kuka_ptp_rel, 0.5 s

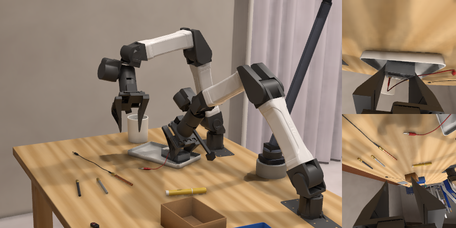R joints 8 15 86 64 50 -70, 431 -167 148, 11 67 -74, -99 12 -3, 57. L joints 70 38 84 20 89 -2, 240 -208 18, 19 -59 -78, 95 30 1, 56. Camera 930 1443 658, -36 -90 -26, -93 37 2

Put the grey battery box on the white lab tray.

L: PTP_REL {A1 0.14, A2 0.12, A3 -0.36, A4 0.51, A5 0.10, A6 -0.01}
L: GRIP(74.2)
